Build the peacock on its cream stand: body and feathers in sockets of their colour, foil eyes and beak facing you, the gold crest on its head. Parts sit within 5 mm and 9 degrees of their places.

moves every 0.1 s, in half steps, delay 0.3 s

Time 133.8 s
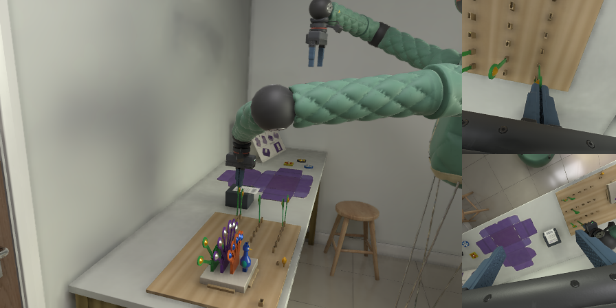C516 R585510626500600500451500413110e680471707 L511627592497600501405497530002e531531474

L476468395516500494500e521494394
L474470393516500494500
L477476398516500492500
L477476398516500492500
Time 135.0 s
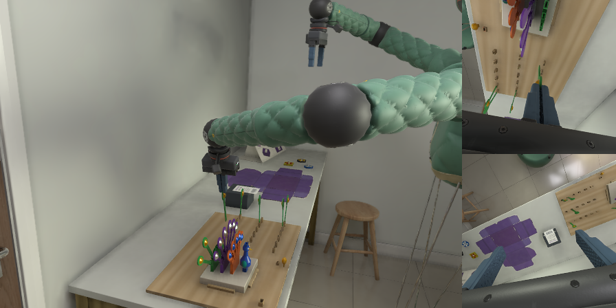C516 R585510626500600500451500413110e680471707 L496610529510595529405501531002e551524409

L481496399
L480504405
L485516424
L490524446
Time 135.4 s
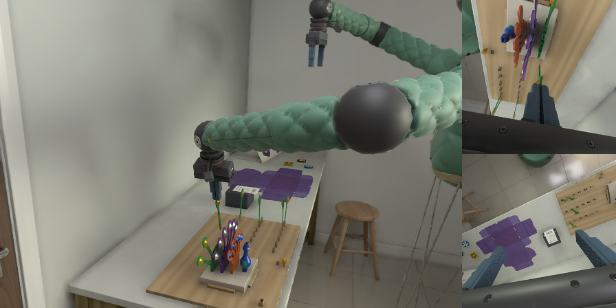C516 R585510626500600500451500413110e680471707 L492607507510595529405500531002e561522395

L496526472
L500518492
L502508500
hold
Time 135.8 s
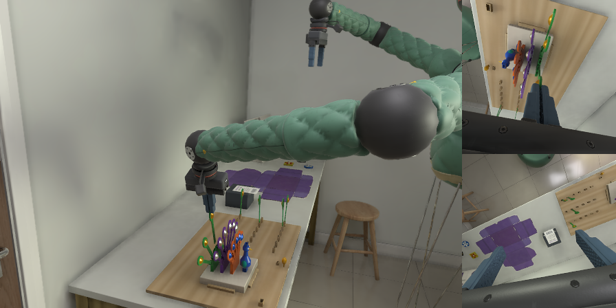C516 R585510626500600500451500413110e680471707 L488612492510595529405501531002e567522388

hold
hold
hold
hold
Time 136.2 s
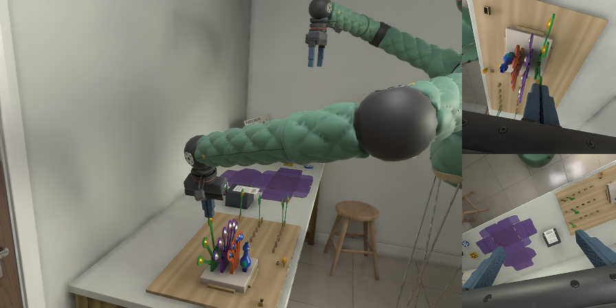C516 R585510626500600500451500413110e680471707 L488614492510595529405500531002e567523388

L505494503
hold
hold
hold
hold
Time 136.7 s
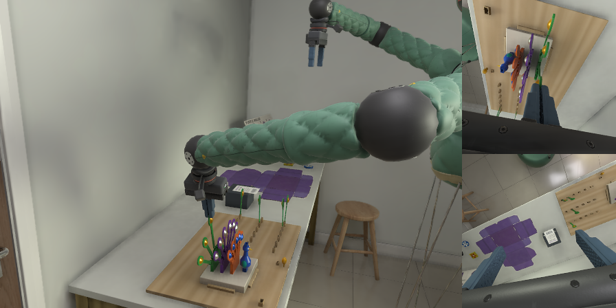C516 R585510626500600500451500413110e680471707 L488614492510595529405500531002e567523388

L503504503
L503510505
L505512505
L505512505
L504516507
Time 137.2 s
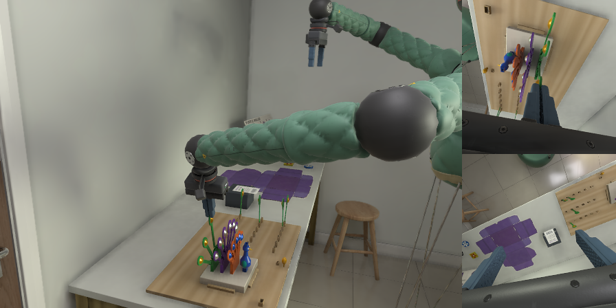C516 R585510626500600500451500413110e680471707 L488614492510595529405500531002e567523388

L504520509
L504518507
L505512505
hold
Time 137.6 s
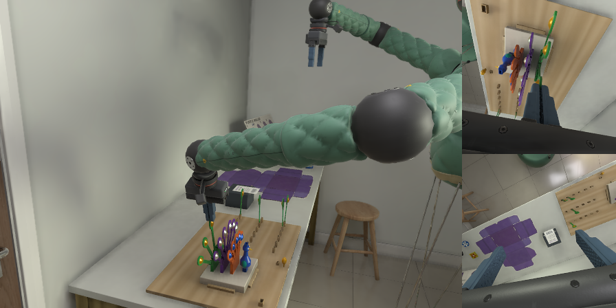C516 R585510626500600500451500413110e680471707 L489618493510595529405501531002e566524389

L504498501
hold
hold
L504498501500500500517
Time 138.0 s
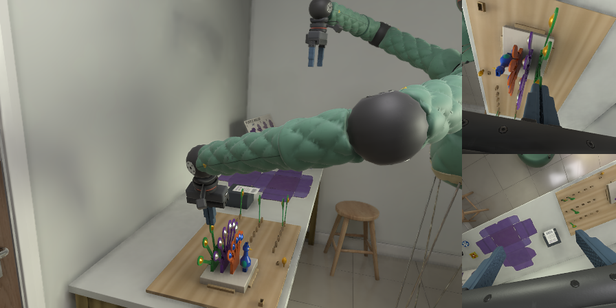C516 R585510626500600500451500413110e680471707 L489621494510595529405500531002e565525390

hold
hold
hold
L502492500
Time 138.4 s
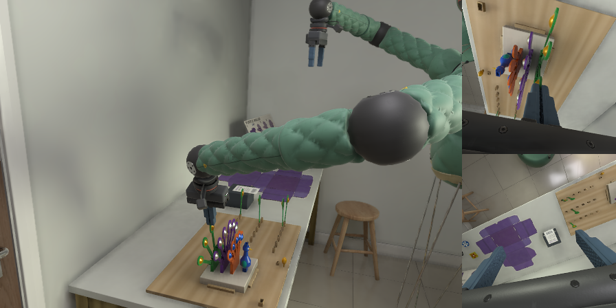C516 R585510626500600500451500413110e680471707 L489621494510595529405500531010e565525390

L501480496e489494512
L501466494
L508450502500500500503
L519444515
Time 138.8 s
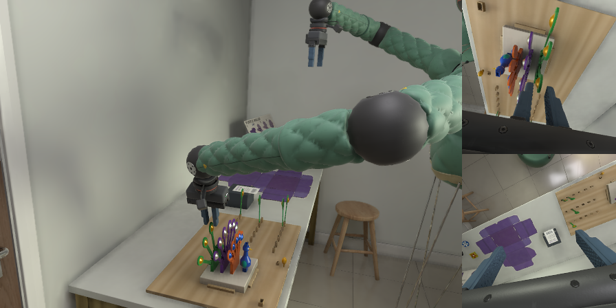C516 R585510626500600500451500413110e680471707 L489621494510595529405500531019e565525390

L534448539498500501500
L547460561494500501500
L555478579491500502500e464500541
L562496587491500502500e457502549
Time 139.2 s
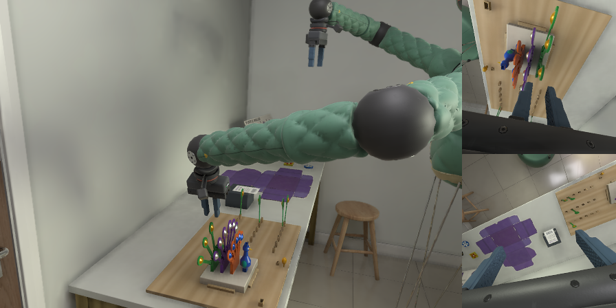C516 R585510626500600500451500413110e680471707 L490613495510595529405500531022e567523388

L565510590489500502500e454508555
L567516588489500502500e450512564
L566518586489500502500e449510568
L564518585491502504500e447508576
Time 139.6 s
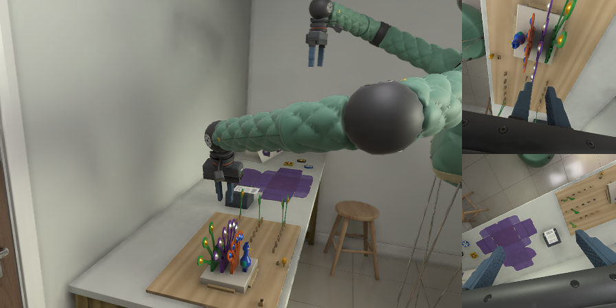C516 R585510626500600500451500413110e680471707 L500608509508597524405500530022e563522393

L564520585489502504500e449516576
L565520588489500502500e446516588
L566520586489500502500
L567518588489500504500
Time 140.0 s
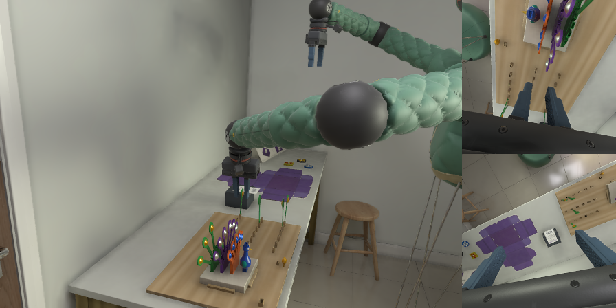C516 R584510626500600500451500413110e680471707 L513613527507598517405501531022e554523404

L568518584489500504500
L568518584491500502500e456518605
L568518584491500502500e459518611
L566516584491500502500e463518610
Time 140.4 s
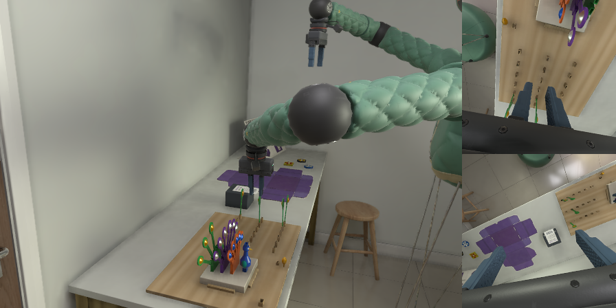C516 R585510626500600500451500413110e680471707 L526617545505599509405502531022e544526421

L570522585491500502500e468526618
L568526584e475530613
L562532575498500501500e483534599
L553536562e490536586
